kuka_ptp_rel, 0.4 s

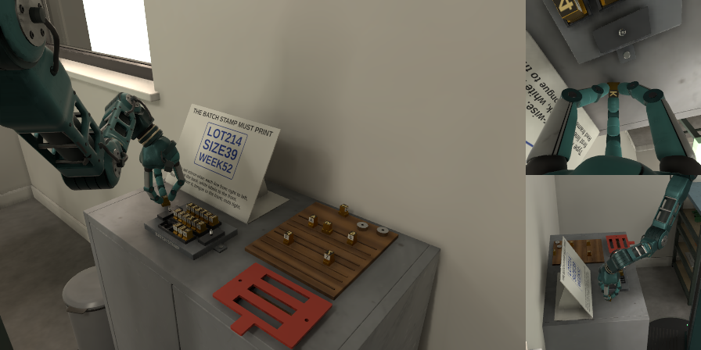R joints -62 34 69 -41 -104 -93, 366 386 929, 1 0 -100, -82 57 0, 13, tips 0 -16 153, 14 8 154, -10 6 151. Torso joints 764. Base. Camera 89 -520 1426, 49 76 -43, 84 -54 0

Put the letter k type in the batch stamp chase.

PTP_REL {A1 0.12, A2 -0.13, A3 3.12, A4 -0.53, A5 -2.15, A6 -2.13}
GRIP(0.0)
